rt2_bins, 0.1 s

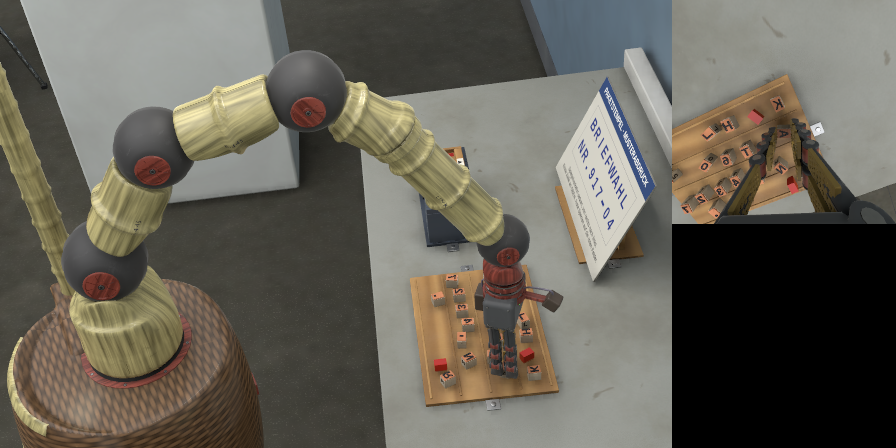R 605 -206 41, 0 0 -100, -70 -71 0, 21. Camera 6 -1232 1385, 24 73 -64, 90 -41 -13

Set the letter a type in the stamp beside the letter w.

0 129 131 136 128 128 126 229
